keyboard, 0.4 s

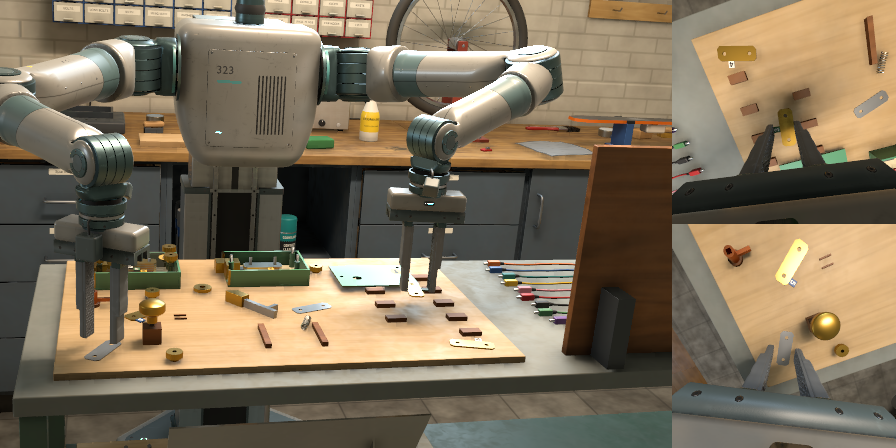R -306 557 1243, 0 100 0, 96 0 -28, 38. L 183 540 1496, 0 100 -1, -100 0 -9, 37. Base. Camera 1481, 2 28 96, 100 -7 0

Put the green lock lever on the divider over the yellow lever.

L> a92 r11 w44 e29 x10
